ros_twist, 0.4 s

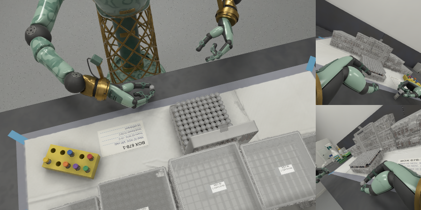R 518 -10 39, -28 91 -31, 96 26 -9, 2, tips 11 28 105, 14 48 105, 5 37 57. L 476 161 87, 29 -91 -31, -95 -31 0, 17, tips 12 -19 105, 13 -59 106, 5 -36 63. Camera 891 -72 705, -43 10 -90, 26 97 -2

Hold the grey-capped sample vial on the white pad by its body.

right_twist: {linear: {x: 0.000, y: 0.000, z: 0.000}, angular: {x: 0.00, y: 0.00, z: 0.00}}
right_gripper: {position: 0.004}
right_thumb: {thumb_x: -0.002, thumb_y: -0.018, thumb_z: 0.002}
right_index: {index_x: -0.002, index_y: 0.021, index_z: 0.004}
right_middle: {middle_x: 0.000, middle_y: 0.000, middle_z: 0.000}
left_twist: {linear: {x: 0.000, y: 0.000, z: 0.000}, angular: {x: 0.00, y: 0.00, z: 0.00}}
left_gripper: {position: 0.016}
left_thumb: {thumb_x: 0.000, thumb_y: 0.000, thumb_z: 0.000}
left_index: {index_x: 0.000, index_y: 0.000, index_z: 0.000}
left_middle: {middle_x: 0.000, middle_y: 0.000, middle_z: 0.000}
